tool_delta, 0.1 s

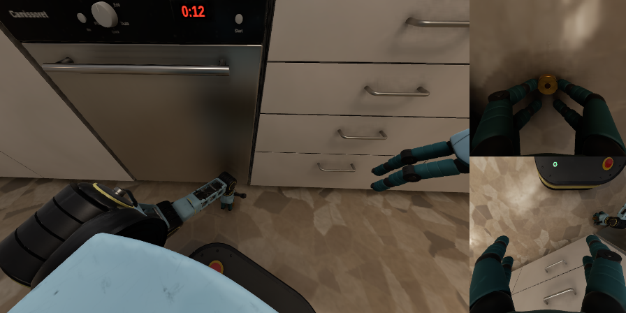R 306 228 118, 0 100 0, -85 0 52, 112, tips 19 -66 131, 19 66 131, -19 66 131, -19 -66 131. L -35 813 376, 0 100 0, -18 0 -98, 26, tips 18 21 131, 19 -22 131, -19 -17 131, -19 17 131. Base. Head 32 49. Camera 831, 0 75 66, 100 0 0

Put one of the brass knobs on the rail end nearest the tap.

R500500500i500500500m500500500 L499500501500500500482t500478489i500533482m500529483r500471483 B500500500
